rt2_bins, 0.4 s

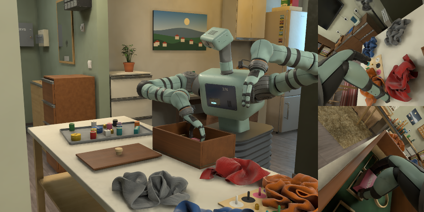R 448 101 49, 0 0 -100, 12 99 0, 45, tips 13 9 104, 18 66 106, 4 67 106. L 519 385 262, 0 0 -100, -96 -27 0, 81, tips 13 10 103, 18 -89 104, 3 -90 105. Base. Camera 1515 947 442, -69 -70 -17, -71 70 0

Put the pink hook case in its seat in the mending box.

0 128 128 118 128 128 128 160 128 128 128 128 128 128 128 128 128 128 128 128 128 128 128 0 128 128 128 128 128 128 128 128 128 128 128 128
